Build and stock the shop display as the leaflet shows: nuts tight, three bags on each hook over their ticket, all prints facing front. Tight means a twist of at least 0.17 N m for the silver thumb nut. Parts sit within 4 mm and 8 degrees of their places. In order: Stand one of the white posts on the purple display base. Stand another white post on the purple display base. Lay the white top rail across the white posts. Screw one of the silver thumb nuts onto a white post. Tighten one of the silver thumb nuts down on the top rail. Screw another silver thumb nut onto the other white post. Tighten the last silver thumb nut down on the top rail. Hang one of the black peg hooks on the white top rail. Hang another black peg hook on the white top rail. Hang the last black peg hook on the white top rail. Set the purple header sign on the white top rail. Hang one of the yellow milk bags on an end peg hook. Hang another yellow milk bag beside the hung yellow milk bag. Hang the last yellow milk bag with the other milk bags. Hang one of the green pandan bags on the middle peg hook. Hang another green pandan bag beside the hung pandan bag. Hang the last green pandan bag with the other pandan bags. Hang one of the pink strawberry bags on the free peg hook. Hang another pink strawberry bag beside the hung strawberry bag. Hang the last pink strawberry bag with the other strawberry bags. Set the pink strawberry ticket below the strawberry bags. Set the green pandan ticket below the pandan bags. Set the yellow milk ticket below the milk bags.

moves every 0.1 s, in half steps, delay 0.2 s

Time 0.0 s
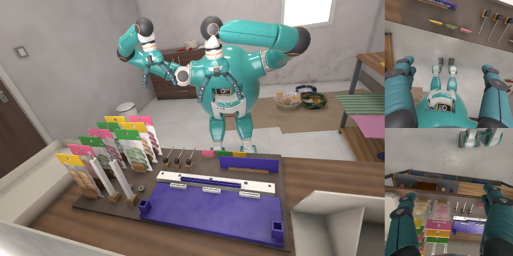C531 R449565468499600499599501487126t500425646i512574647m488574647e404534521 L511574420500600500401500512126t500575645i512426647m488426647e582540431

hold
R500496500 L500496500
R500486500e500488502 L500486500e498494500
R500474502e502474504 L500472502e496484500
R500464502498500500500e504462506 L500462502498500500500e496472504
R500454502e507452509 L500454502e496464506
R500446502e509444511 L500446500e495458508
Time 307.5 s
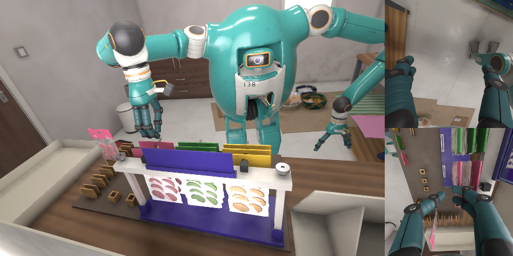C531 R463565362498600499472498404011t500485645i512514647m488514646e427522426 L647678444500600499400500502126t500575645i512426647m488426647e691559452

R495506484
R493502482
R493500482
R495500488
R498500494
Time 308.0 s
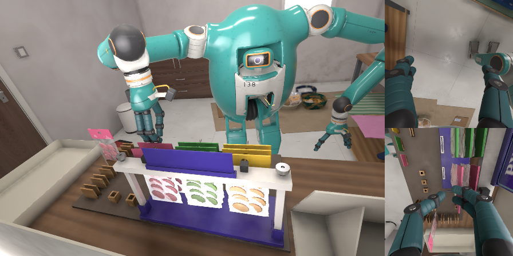C531 R462566358499600499473499404011t500485645i512513647m488514646e429523424 L647678444500600499400500502126t500575645i512426647m488426647e691559452

hold
hold
hold
hold
hold
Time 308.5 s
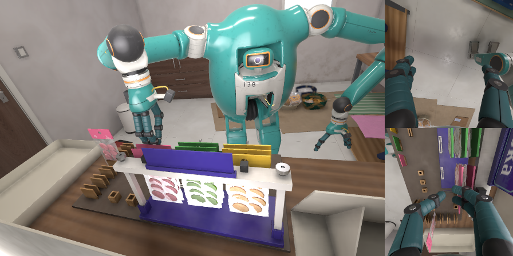C531 R462566358499600499473499404011t500485645i512513647m488514646e429523423 L647678444500600499400500502126t500575645i512426647m488426647e691559452

hold
hold
hold
R499488512
R498476524t500498500i500502500m500502500e491480519
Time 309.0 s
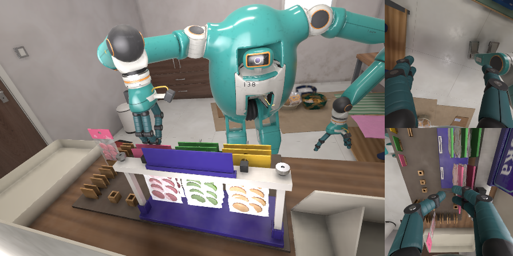C531 R462566358499600499473499404011t500485645i512513647m488514646e429523423 L647678444500600499400500502126t500575645i512426647m488426647e691559452

R488472535
R471478544
R445492550498500500500
R426500553
R416504557498500500500
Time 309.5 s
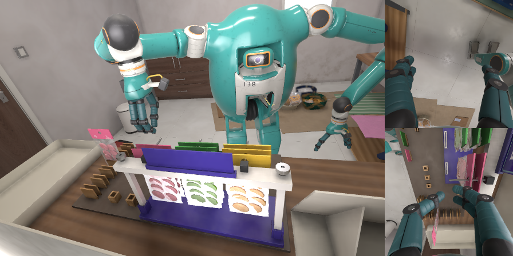C531 R456561367499600498473498404015t500483645i512515647m488515646e424518434 L647678444500600499400500502126t500575645i512426647m488426647e691559452

R414506556498502502500
R414504556498502502500
R414504556498500500500
R414504556498500500500
R414506558498500502500
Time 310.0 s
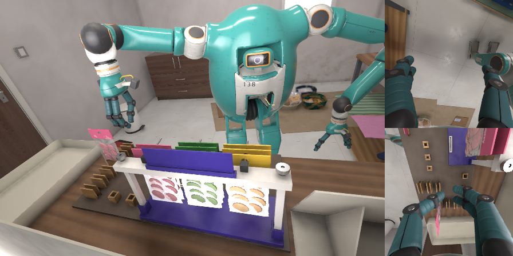C531 R433563382498600496472496404015t500483645i512515647m488515646e420507458 L647678444500600499400500502126t500575645i512426647m488426647e691559452

R414506558498502502500
R414504558498502502500
R414506558498500502500e515472547
R414506556496500502500e513480539
R416508555e510486531
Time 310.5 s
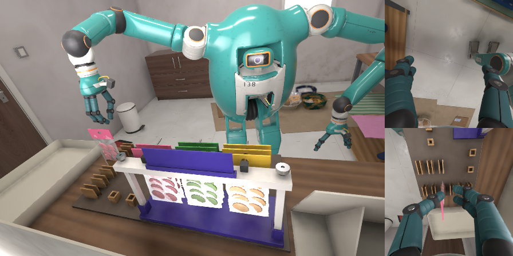C531 R409564397497600494472493404015t500483645i512515647m488515646e423496474 L647678444500600499400500502126t500575645i512426647m488426647e691559452

R420512553
R433522540498502502500
R450534527
R467532514
R482524507
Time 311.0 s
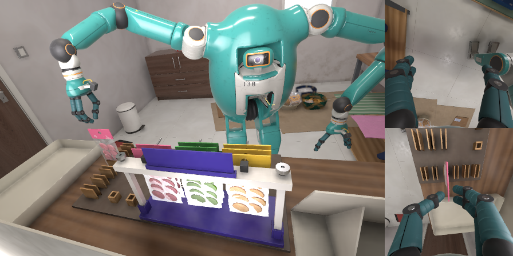C531 R390570409497600491471491405015t500483645i512515647m488515646e425494478 L647678445500600499400500502126t500575645i512426647m488426647e691559452

R492514501
hold
hold
hold
R500510500
R500520498
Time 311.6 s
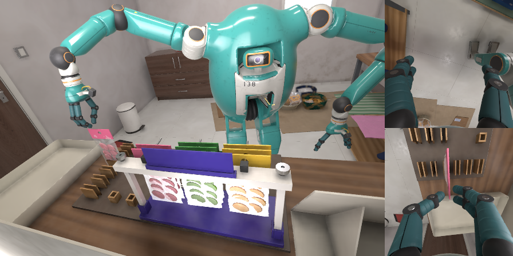C531 R387573409497600491471491405015t500483645i512515647m488515646e424495477 L647678444500600499400500502126t500575645i512426647m488426647e691559452

R502526498
R502526498t500504500i500495500m500497500
R500520498m500496500
R500512498t500505500i500494500m500496500
Rt500505500i500494499m500496500
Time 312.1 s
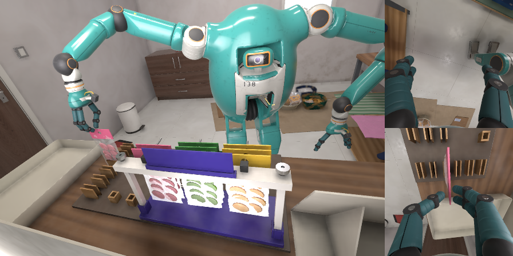C531 R388579409497600491471491405010t500486645i512512647m488514646e423497476 L647678444500600499400500502126t500575645i512426647m488426647e691559452

Rt500504500i500494499m500496500
Rt500504500i500495500m500496500
Rt500499500i500501500m500496500
Ri500501500m500495500
Rt500502499i500497499m500499500
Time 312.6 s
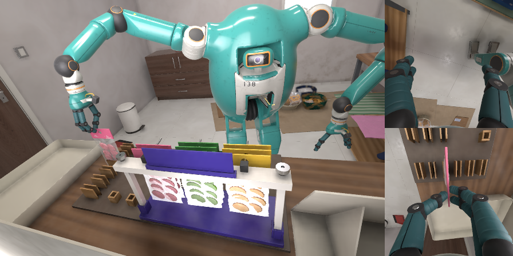C531 R388579409497600491471491405001t500490646i512508647m488508646e423497476 L647678444500600499400500502126t500575645i512426647m488426647e691559452

R500498500t500508497i500494498m500498498
R500482500t500511496i500491497m500495497
R498462500500498498500t500511495i500491496m500493496
R498438500i500490496
R502424498
R506432494
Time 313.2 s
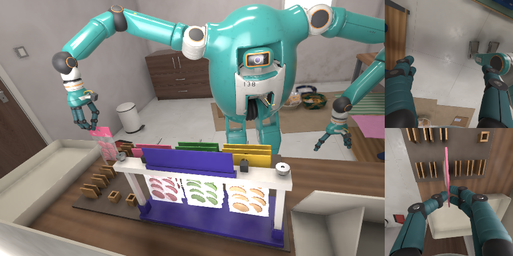C531 R387574409498600492471491405000t500491645i512507647m488507646e424495477 L647678444500600499400500502126t500575645i512426647m488426647e691559452

R515454489
R540480475
R565498462
R581508451
R592510444
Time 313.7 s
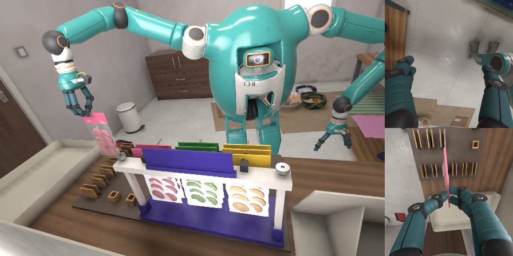C531 R394561405497600491472491405000t500491645i512506647m488507646e425494478 L647678444500600499400500502126t500575645i512426647m488426647e691559452

R596510442
R596510444
R594508444
R596508444
R596510442
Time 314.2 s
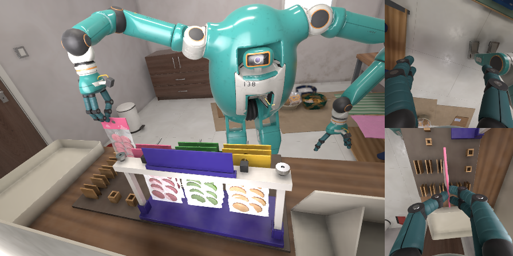C531 R419564391497600492472491405000t500491645i512506647m488507646e422499469 L647678444500600499400500502126t500575645i512426647m488426647e691559452

R596510442
R596510444
R592508446e504546416
R581508451
R569506460
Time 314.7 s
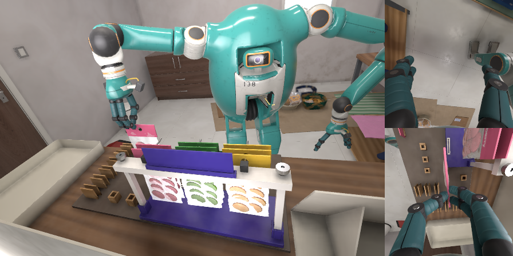C531 R444566376497600492471491405000t500491645i512506647m488507646e420513449 L647678444500600499400500502126t500575645i512426647m488426647e691559452

R548502473
R531504482
R515502491
R504500496500502500500
hold
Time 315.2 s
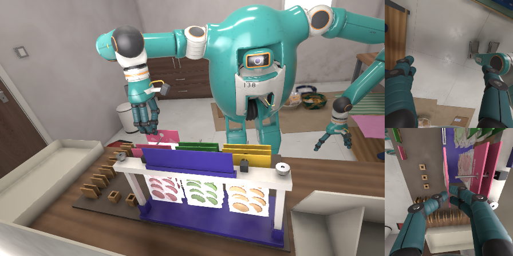C531 R459567368497600492472491405000t500491645i512506647m488507646e423518437 L647678444500600499400500502126t500575645i512426647m488426647e691559452

hold
R497502492500504500500i500490495m500494498
R493502482498506500500
R492502475
R491502477500502500500
